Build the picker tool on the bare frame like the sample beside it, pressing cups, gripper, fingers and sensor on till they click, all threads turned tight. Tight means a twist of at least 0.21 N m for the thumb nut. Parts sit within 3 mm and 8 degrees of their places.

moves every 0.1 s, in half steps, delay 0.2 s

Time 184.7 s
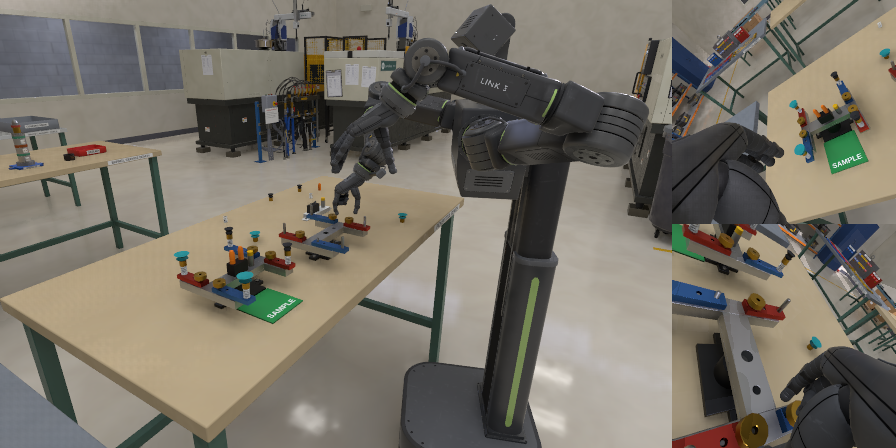C521 R506603550500600500402500480028t512511604i512567605m506537562r492534555l482533550e540526623 L513543435500600500598500480080t513510603i518411604m503411605r489410602l476412586e604523414

R465494525500418502500e518472515
R469494521498430502500e510488510
R474494515498448502500e504504510
R486494510498470502500e502508508
Re500506504
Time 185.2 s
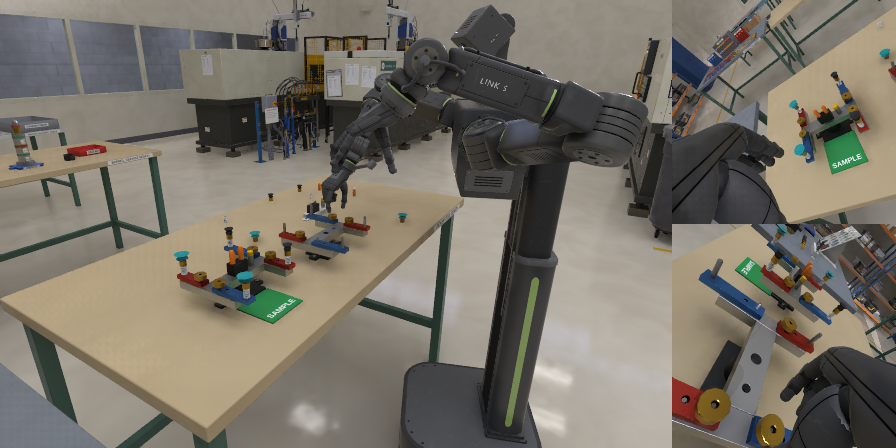C521 R499602555501600501430501429029t512511604i512567605m506537562r492534555l482533550e545520629 L513543435500600500598500480080t513510603i518411604m503411605r489410602l476412586e604524414

R502498502
hold
hold
hold
hold
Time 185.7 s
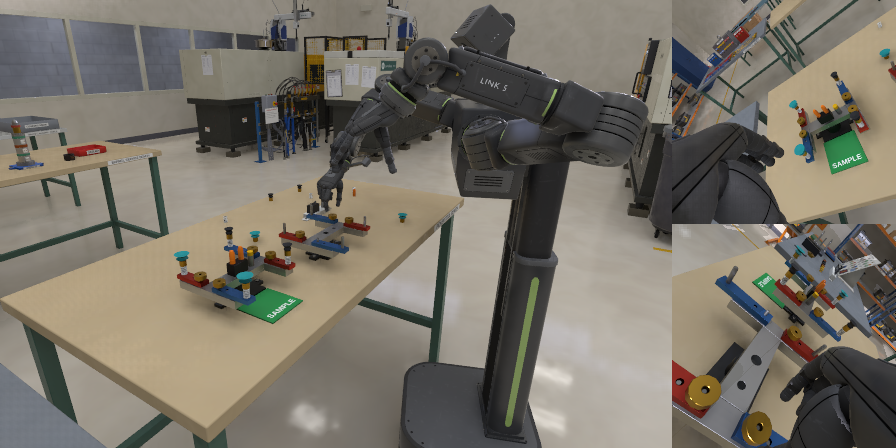C521 R497602556500600500440500420029t512511604i512567605m506537562r492534555l482533550e545521630 L513543435500600500598500480080t513510603i518411604m503411605r489410602l476412586e605523414

R502514502e496520504
R502528502e494538508
R502536502
R502532502
R502520502
R504510502
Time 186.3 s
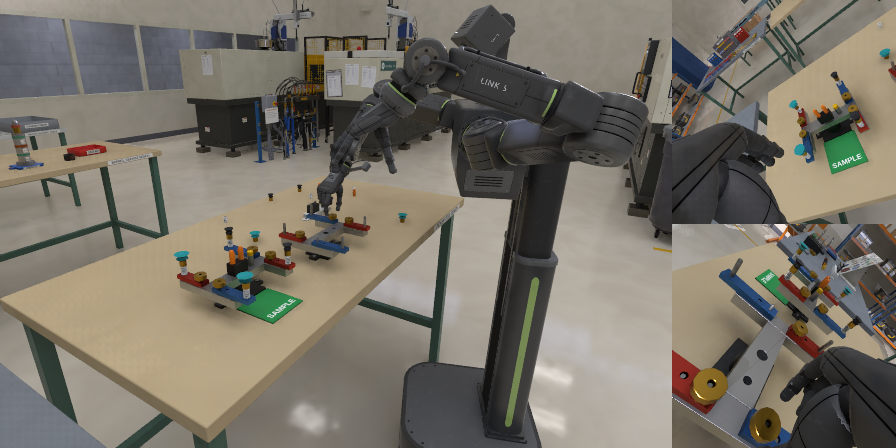C521 R497605556500600500440500420029t512511604i512567605m506537562r492534555l482533550e544526631 L513543435500600500598500480080t513510603i518411604m503411605r489410602l476412586e604523414

hold
hold
hold
R502502502500504500500
R502506500500510500500
hold
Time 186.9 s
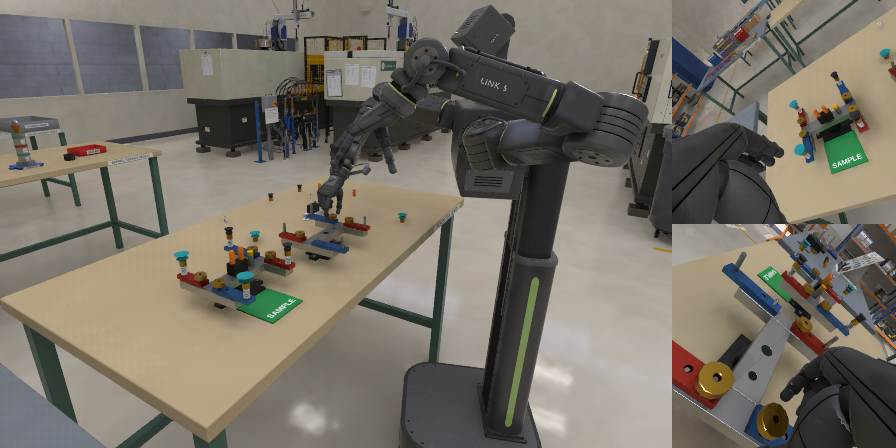C521 R497608556500600500440500420029t512511604i512567605m506537562r492534555l482533550e544528631 L513543435500600500598500480080t513510603i518411604m503411605r489410602l476412586e605523414

hold
hold
hold
hold
hold
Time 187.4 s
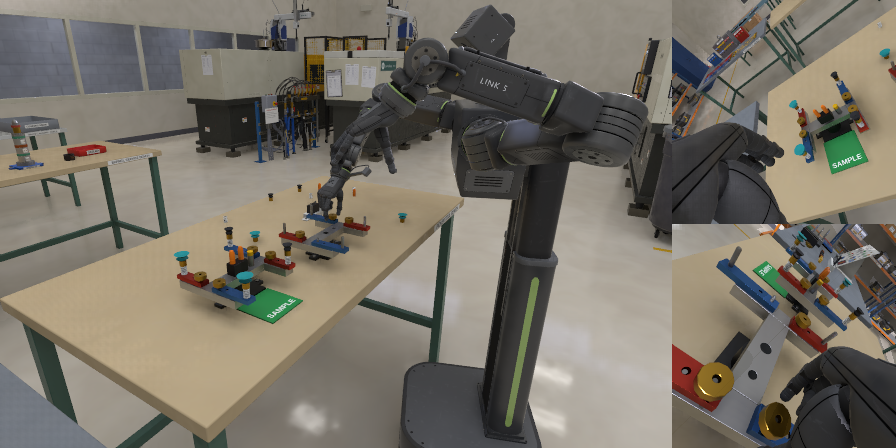C521 R497609556500600501437501423029t512511604i512567605m506537562r492534555l482533550e543529631 L513543435500600500598500480080t513510603i518411604m503411605r489410602l476412586e604523414

Rt500504500i500497500
Rt500506500i500495500
Ri500495500
Rt500505500i500495500
Rt500504500i500495500
Rt500504500i500495500
Rt500504500i500495500
Rt500504500i500495500
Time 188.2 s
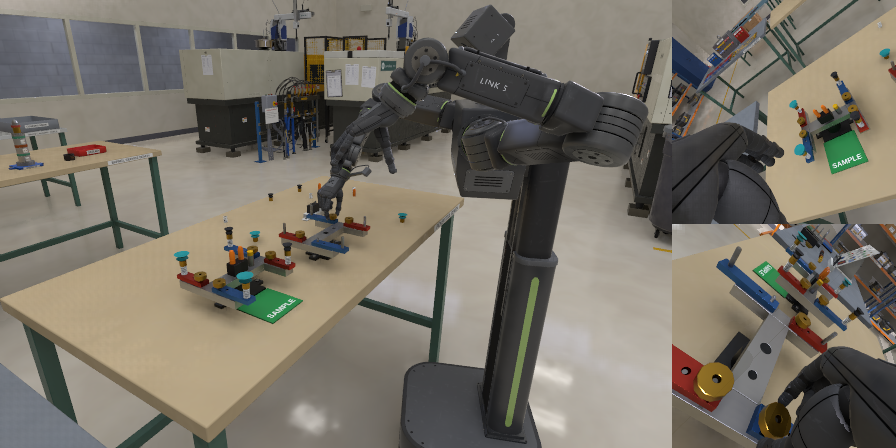C521 R497609556500600501437501423018t512518605i512560605m506537562r492534555l482533550e543529631 L513543435500600500598500480080t513510603i518411604m503411605r489410602l476412586e604523414

Rt500501500i500498500
Rt502516496i503483495m500500499r500500499l501500499
Rt504531487i506469486m500500497r500500497l501500498
Rt505540478i508461476
R504498502498502500500t505539479i508462477m500500497l500500498
R504498502500510500500t505540478i509461476m500500497r500500498l500500498
R504498500500520500500r500500498
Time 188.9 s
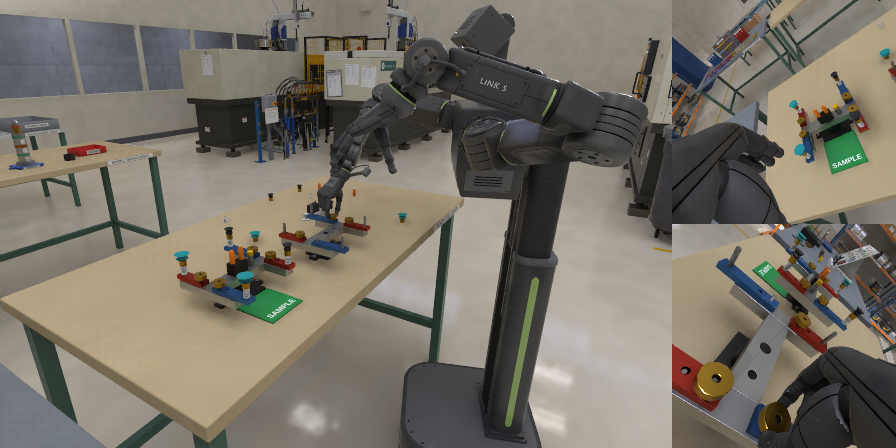C521 R496609556500600501436501423011t513523604i512556605m506537560r492534553l482533548e543529631 L513543435500600500598500480080t513510603i518411604m503411605r489410602l476412586e604523414

R502498500500526500500m500500497r500500498l501501498
R502498500500530502500
R500498502500530502500m500500498r500500498l500501498
R500498502500530502500m500500498r500500498
R500498502500530500500
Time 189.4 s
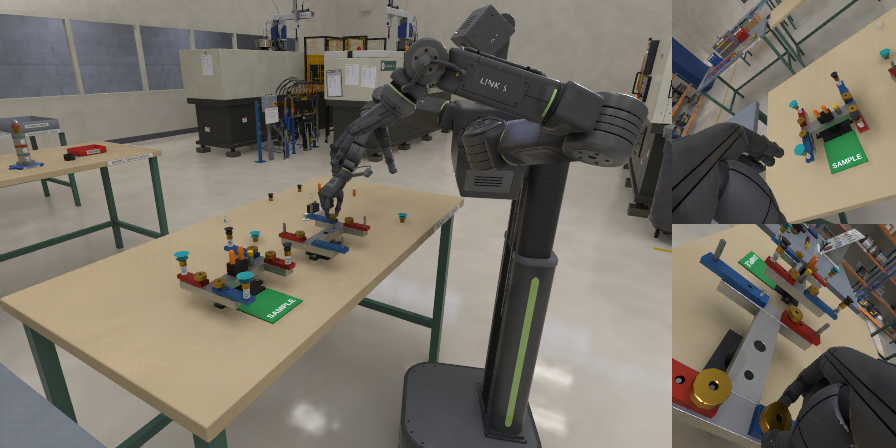C521 R497609556500600500427501432010t511524604i512556605m506537556r492534550l483534545e544531632 L513543435500600500598500480080t513510603i518411604m503411605r489410602l476412586e605523414

R500498502500530500500
R500498502500532500500t511539479m500501499r500501499l500501499
R500498504500530500500e494506492
R500498504500530502500
R500498504500530502500
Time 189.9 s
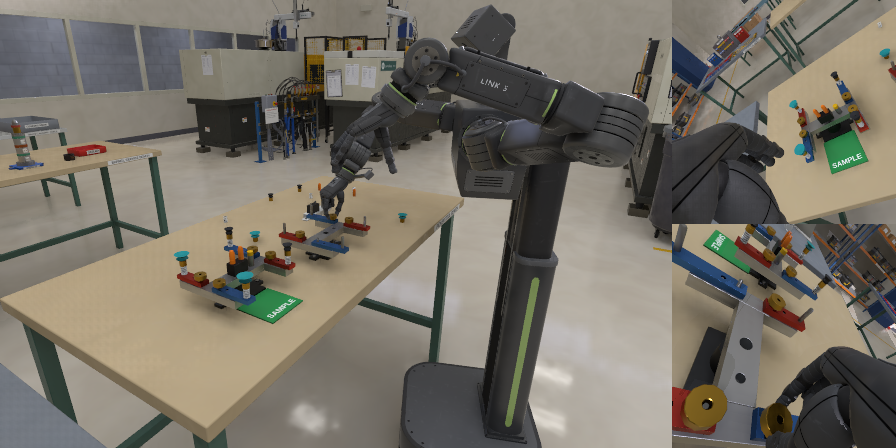C521 R497609556500600500414500449010t507524604i514556605m506537554r492534548l482534544e543535632 L513543435500600500598500480080t513510603i518411604m503411605r489410602l476412586e604523414

R500498504500532500500t515539478r499501499
R500498504500532500500
R500498506500526500500
R500498506502518500500t519539478i507462477
R500498506502514500500
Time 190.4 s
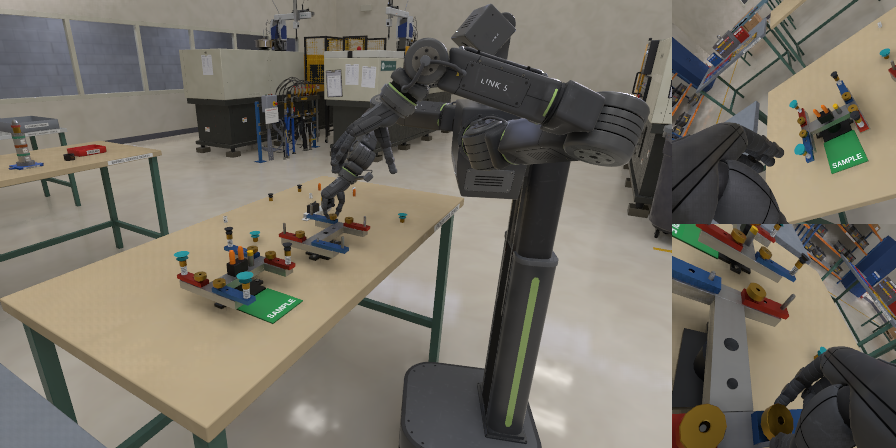C521 R497609556500600500405500468009t504524603i515555605m506538553r491536547l482535543e542537631 L513543435500600500598500480080t513510603i518411604m503411605r489410602l476412586e605523414

R502498506502512500500
R502498506500512500500t520540477
R502498506500512500500
R502498506500512500500
R502498504502512500500t521540476
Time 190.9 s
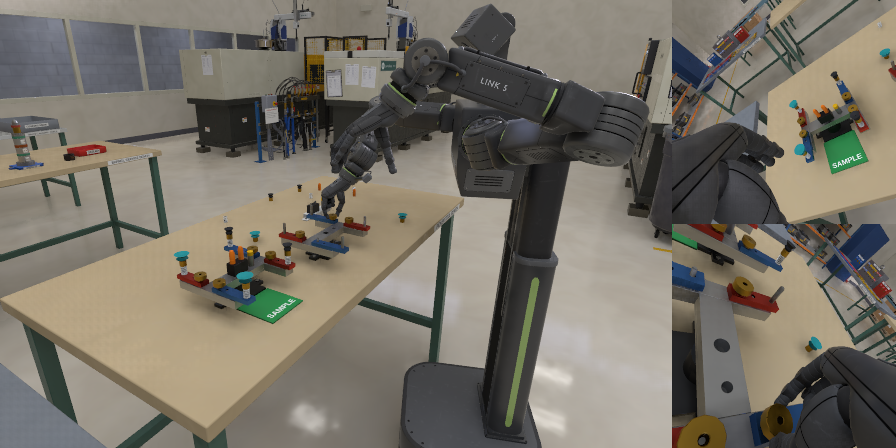C521 R497609556500600500403500478010t504524603i515555605m506538553r491536547l482535543e541538629 L513543435500600500598500480080t513510603i518411604m503411605r489410602l476412586e605523414

R502498502500500500500
R502498502500496500500
hold
hold
hold
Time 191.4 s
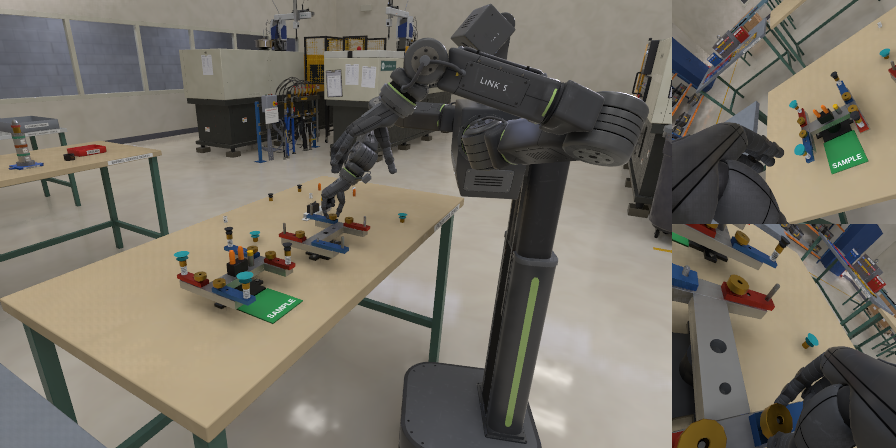C521 R497609556500600500402500481010t506524604i515555605m506538553r491536547l482535543e541539629 L513543435500600500598500480080t513510603i518411604m503411605r489410602l476412586e605523414

Rt517534483i505466482
Rt508514496i501487496
Rt500499500i500501500
hold
Rt501499500i500502500
Rt501499500i500502500
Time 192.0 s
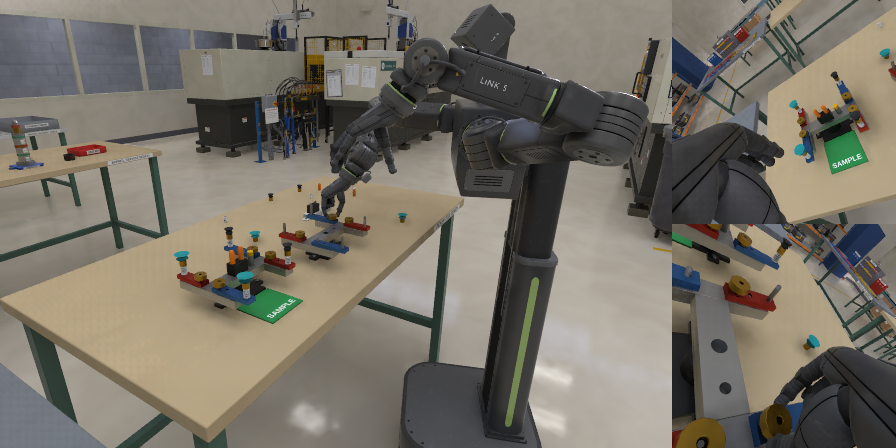C521 R497609556500600500402500480012t505522604i515556605m506538553r491536547l482535543e541538629 L513543435500600500598500480080t513510603i518411604m503411605r489410602l476412586e605523414

Rt502495500i500504500m500500501r500500501l500500501
Rt505491500i499508500m500499504r500500503l500498502
Rt505494500i498506500m500500505r500499503l501498503
Rt504498501i498502500m500500505r500498505l501498503
Ri499499500m499500505r500499504l500499504
